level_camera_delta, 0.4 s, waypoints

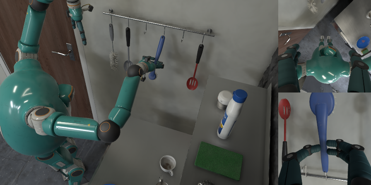R 92 889 1023, 47 40 79, -87 5 49, 12, tips 0 -17 130, 12 11 131, -12 12 130. L -285 722 1034, 0 100 0, 42 0 -91, 126, tips 0 75 145, 12 -74 147, -12 -74 147. Camera 1336, 0 74 67, 100 0 0

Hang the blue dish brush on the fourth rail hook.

R518517535530496485488t500510494i500494496m500493496 L500500500
